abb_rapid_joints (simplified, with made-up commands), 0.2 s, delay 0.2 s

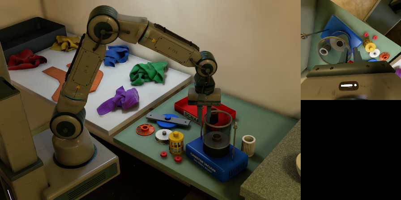R joints 39 20 0 103 -1 57 -79, 434 -313 981, 0 -1 -100, -65 76 0, 19. Torso joints 470. Base. Camera -426 -1059 1792, 54 65 -54, 75 -66 -5
MoveAbsJ [39.4,20.0,0.5,102.8,-0.8,56.7,-79.3], v10, fine, tool0;
g_MoveTo 18.5;
Set_torso [469.8];
Set_base [0.0,0.0,0.0];

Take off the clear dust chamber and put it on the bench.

MoveAbsJ [39.4,20.5,0.5,103.1,-0.8,55.8,-79.4], v10, fine, tool0;
g_MoveTo 14.5;
